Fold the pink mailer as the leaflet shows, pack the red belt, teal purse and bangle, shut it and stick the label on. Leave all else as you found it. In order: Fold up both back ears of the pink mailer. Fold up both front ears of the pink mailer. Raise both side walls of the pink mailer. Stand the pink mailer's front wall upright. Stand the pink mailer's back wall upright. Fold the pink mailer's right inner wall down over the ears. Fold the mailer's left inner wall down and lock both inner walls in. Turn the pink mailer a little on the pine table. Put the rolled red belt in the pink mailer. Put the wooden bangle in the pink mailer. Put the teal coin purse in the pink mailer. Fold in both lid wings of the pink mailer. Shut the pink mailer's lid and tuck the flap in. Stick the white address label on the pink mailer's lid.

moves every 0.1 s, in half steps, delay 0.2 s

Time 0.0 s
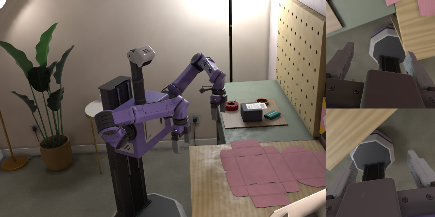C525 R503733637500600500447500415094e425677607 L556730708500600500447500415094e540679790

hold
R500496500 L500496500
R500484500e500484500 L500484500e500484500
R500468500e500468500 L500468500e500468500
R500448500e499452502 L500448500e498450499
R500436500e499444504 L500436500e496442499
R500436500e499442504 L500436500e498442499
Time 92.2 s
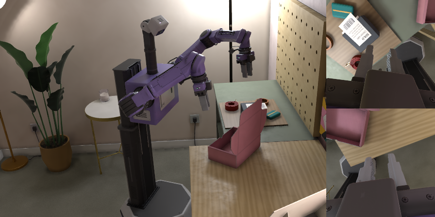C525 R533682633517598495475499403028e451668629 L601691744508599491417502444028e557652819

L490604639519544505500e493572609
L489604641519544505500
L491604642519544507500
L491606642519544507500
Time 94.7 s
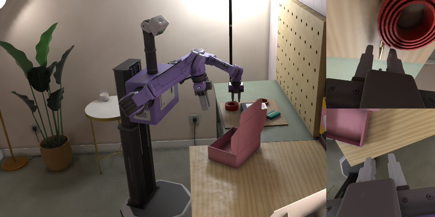C525 R533681633517598495475499403028e451668629 L598759813502598517401500515028e543694867

hold
hold
L500500500500500500472
hold
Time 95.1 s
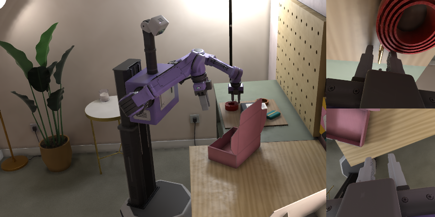C525 R533681633517598495475499403028e451668629 L597761813503598517401500515028e543694867

hold
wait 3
L500498500
L500488500
L500472500
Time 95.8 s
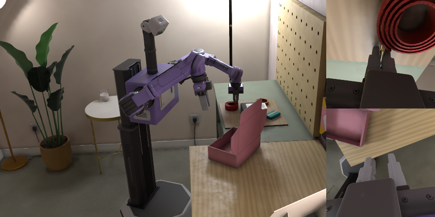C525 R533681633517598495475499403028e451668629 L597761813503598517401500515007e543694867

L500442500
L500412500
L500390500
L500380500
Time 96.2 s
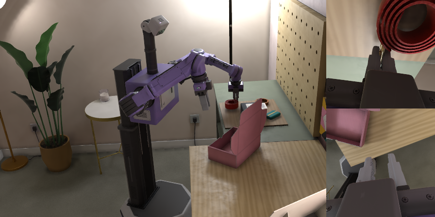C525 R533681633517598495475499403028e451668629 L598756813503598517401500515007e542694868

L500386500
L501400498
L501430498
hold
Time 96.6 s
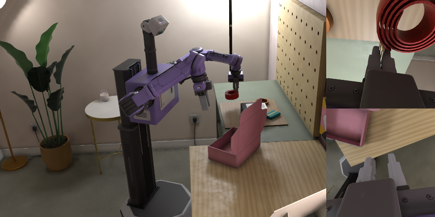C525 R533681633517598495475499403028e451668629 L598738813503598517401501515007e542692868

hold
hold
hold
hold
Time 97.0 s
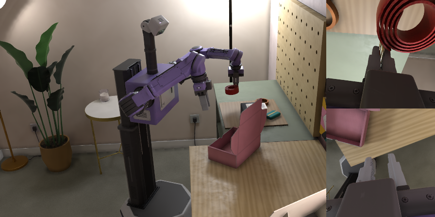C525 R533681633517598495475499403028e451668629 L598732813503598518401500515007e542689867

B500500495
B500500482
R498500499 B500500463
R497500497 B500500447
L498496495 B500500438
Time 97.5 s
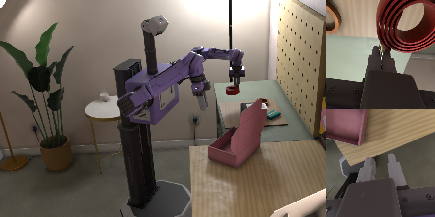C525 R530681631517598494472499404028e448668629 L600732809504598517402500518007e544689866

R495500496 L498498495 B500500437
B500500443
B500500456
B500500474
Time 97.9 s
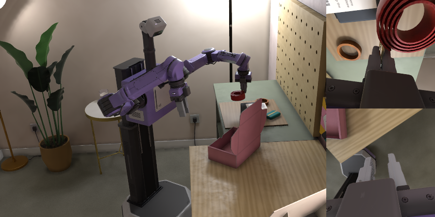C525 R505682620516598491456499410028e427668633 L606732783507598517406500535007e561689850

R503500503 L501500503
L500500504
hold
R502500501 L499498502499500502500
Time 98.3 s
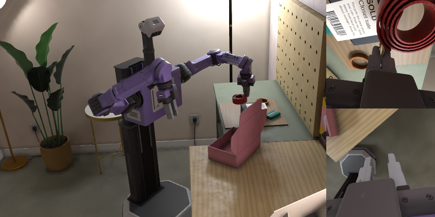C525 R495681617516598490450499414028e415668636 L607732773508598516409500542007e569689840

hold
hold
hold
hold
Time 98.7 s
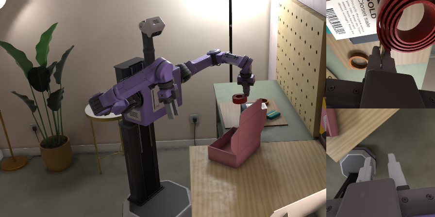C525 R496682618515598490450499413028e416668636 L607732774507598516409500541007e568689841

L506500462500490500500
L511500421500482500500
L515500375500472500500
L518502346498466499500
L518502329498460499500e548430341
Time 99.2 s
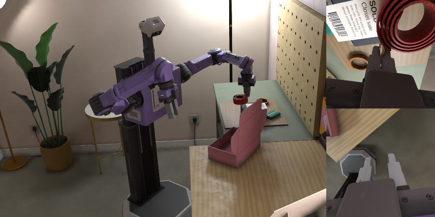C525 R497681618515598490450499413028e416668636 L608732770506598517407500538007e571686837

L512504323496458499500e538444328
L495504323496460499500e524460329
L472504325496462499500e509468335
L442504332496464500500e497476349
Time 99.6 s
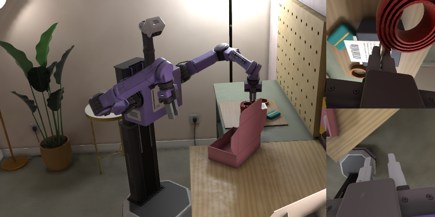C525 R497682618515598490450499413028e416668636 L611732746503598518402499518007e579674814

L416504344497466501500e486480362
L395504355497468501500e477480376
L381504363498470499500e468482383
L375504367498472499500e460486384
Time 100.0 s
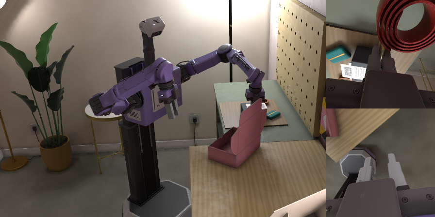C525 R497682618515598490450499413028e416668636 L605733720500598518400500498007e579669789

L372504370497472501500e454492384
L372504370497472501500e446498383
L375504373497474501500e440504383
L384502383497476501500e436508392
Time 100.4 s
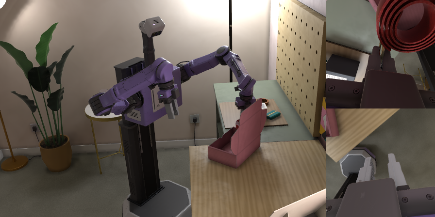C525 R497682618515598490450499413028e416668636 L587734699497598518401500483007e574666771

L399502400497480501500e440512409
L429502432497486501500
hold
hold
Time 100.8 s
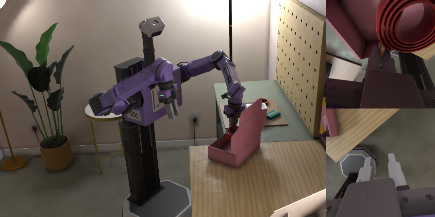C525 R496682617515598490450499413028e416668636 L569734680495598517405500470007e564667753

hold
hold
L499498497
hold
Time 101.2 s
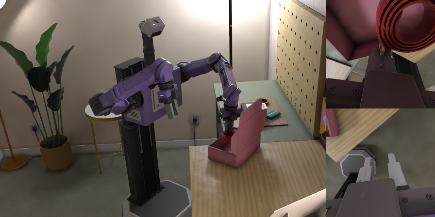C525 R497682618515598490450499413028e416668636 L564735676494598516406500467007e561668749

hold
L502528501
L504556501500498500500
L504586501
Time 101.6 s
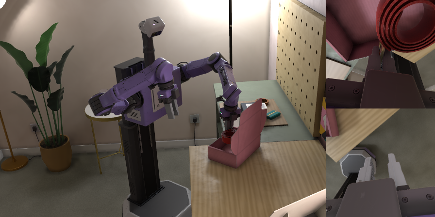C525 R497682618515598490450499413028e416668636 L564735675494598516406500467007e561668749

L503600499e511546487
L501604498e511550487
L500600500e509548488
L500584500e506542489
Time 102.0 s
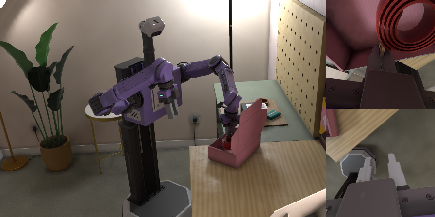C525 R497682618515598490450499413028e416668636 L564745675494598517406500466007e562673748

L500564500e505534493
L500540500
hold
hold
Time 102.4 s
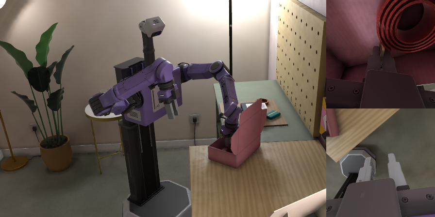C525 R497682618515598490450499413028e416668636 L564760675494598517406500466007e563680746

L499502502501500498500
hold
hold
L499498502500500500515
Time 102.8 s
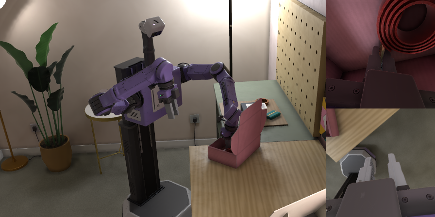C525 R497681618515598490450499413028e416668636 L564762675494599516406499466007e564681746

L499496502
L500486500
L500468500
L500432500
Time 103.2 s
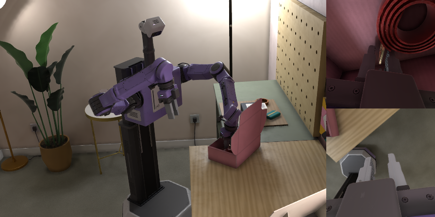C525 R497682618515598490450499413028e416668636 L564762675494599516406500466022e564681746

L500400500
L500388500e493450512
L500396500e493458512
L500428500
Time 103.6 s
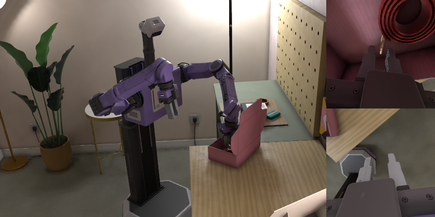C525 R497682618515598490450499413028e416668636 L564754675494599516406500466022e563676747

hold
hold
hold
hold
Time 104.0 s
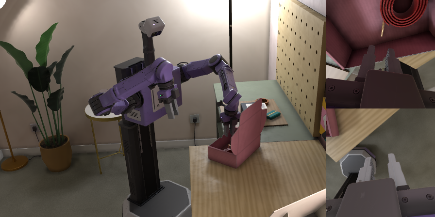C525 R496682618515598490450499413028e416668636 L564741675494599516406500466022e562671749

L499500502
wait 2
L521500540502502501512
L543498578
L566498619502504501500e560470606
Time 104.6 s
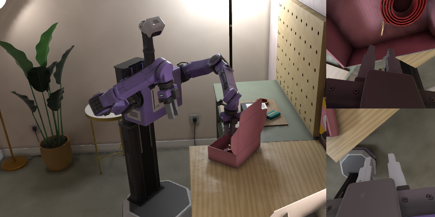C525 R497682618515598490450499413028e416668636 L564740675494599516406500466023e562671749

L575498642502504501500e563472627
L580498655504504501500e560480636
L581498657504504501500e551488641
L581498657506506502500e540496642
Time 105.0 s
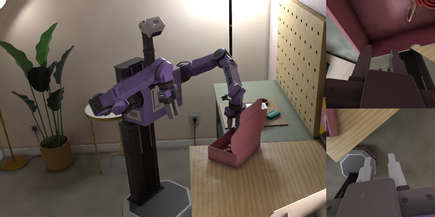C525 R497682618515598490450499413028e416668636 L574740693494598517405500467034e570666762

L581498657e531504642
L583498660506506500500e521510641
L583498660e511514639
L583498660506504502500e504524636
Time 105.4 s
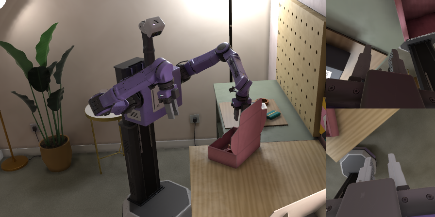C525 R496682618515598490450499413028e416668636 L587740717494598518405500470034e577665784

L583498658506504502500e497532632
L583500658506504502500e488536626
L583500660506506500500e482544620
L584500660e477548611
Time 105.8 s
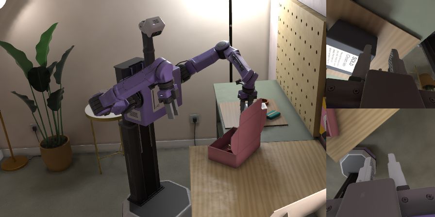C525 R496682618515598490450499413028e416668636 L600739741494598520404500472034e578668806

L583498660504506500500e474552603
L583502658504504501500e471556594
L583508660506504502500e471560581
L581522659506504500500
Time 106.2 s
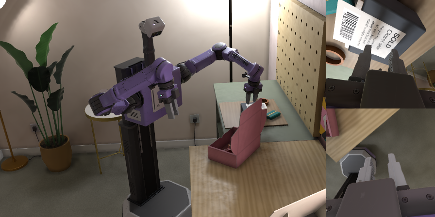C525 R497682618515598490450499413028e416668636 L611739763494597522403500474034e575675824

L576534655506504500500
L566542636504504500500
L552544612
L532532574504502500500
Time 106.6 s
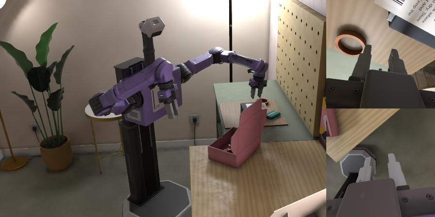C525 R497682618515598490450499413028e416668636 L623742787494597524403500476034e571685837

L517520541
hold
hold
hold
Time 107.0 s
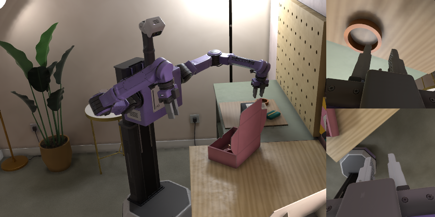C525 R497681618515598490450499413028e416668636 L630747801494597525403500478034e568690841

hold
L498530510
L495560518
L495580524
L495580524
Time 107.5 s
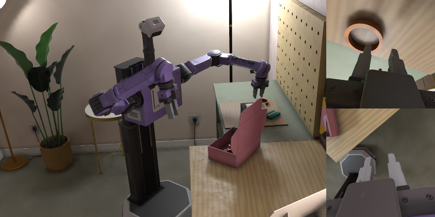C525 R496682618515598490450499413028e416668636 L630749802494596526402500478034e568691841

L496556516
L497532507
hold
hold
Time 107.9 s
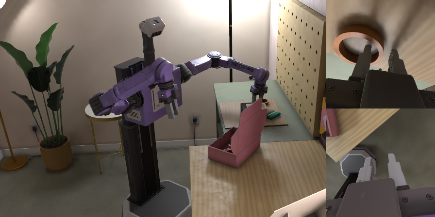C525 R497681618515598490450499413028e416668636 L629761805494596526403500478034e567694842

hold
hold
L500500500500500500466
hold
hold
